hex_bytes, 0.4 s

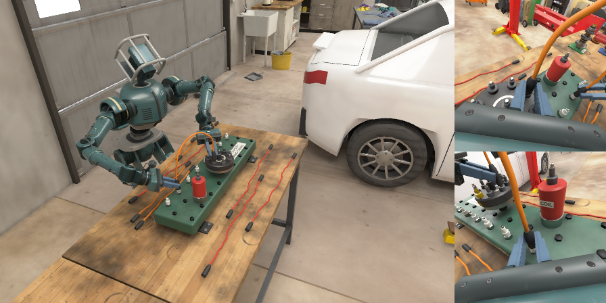R -238 852 1118, 87 44 22, 26 -2 -97, 18. L -80 780 1239, 23 47 -85, -96 0 -27, 17. Base. Camera 990, -1 53 85, 100 2 0

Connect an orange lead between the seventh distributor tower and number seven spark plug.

800800800800800800FF18878077908007EC80AB53800800800
